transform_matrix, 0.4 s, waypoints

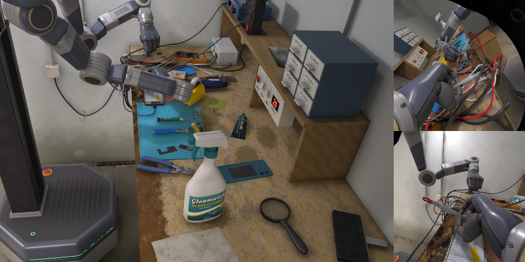R 388 76 36, -58 46 -67, 8 85 51, 0, tips 17 38 104, 18 57 108, 7 45 62, -10 43 56, -22 42 51. L 406 250 65, 3 -21 -98, -14 97 -21, 0, tips 17 -38 105, 19 -58 107, 7 -45 62, -10 -43 56, -22 -41 51. Base. Camera 326 -1208 754, 18 79 -59, 98 -16 8
right matrix: -0.811 0.081 -0.579 0.388 -0.243 0.854 0.460 0.076 0.531 0.514 -0.673 0.036; gripper: 0.000; thumb: 0.017 0.038 0.104; index: 0.018 0.057 0.108; middle: 0.007 0.045 0.062; ring: -0.010 0.043 0.056; little: -0.022 0.042 0.051
left matrix: -0.990 -0.139 0.031 0.406 -0.142 0.968 -0.207 0.250 -0.001 -0.209 -0.978 0.065; gripper: 0.000; thumb: 0.017 -0.038 0.105; index: 0.019 -0.058 0.107; middle: 0.007 -0.045 0.062; ring: -0.010 -0.043 0.056; little: -0.022 -0.041 0.051
base: 0.000 0.000 0.000

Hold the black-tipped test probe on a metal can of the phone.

right matrix: -0.811 0.080 -0.580 0.388 -0.244 0.854 0.459 0.072 0.532 0.514 -0.673 0.033; thumb: 0.022 0.062 0.088; index: 0.025 0.031 0.088; ring: -0.010 0.043 0.055
left matrix: -0.990 -0.138 0.029 0.406 -0.141 0.968 -0.207 0.250 0.000 -0.209 -0.978 0.065; thumb: 0.021 -0.063 0.087; index: 0.024 -0.032 0.087; ring: -0.010 -0.043 0.055; little: -0.021 -0.041 0.051
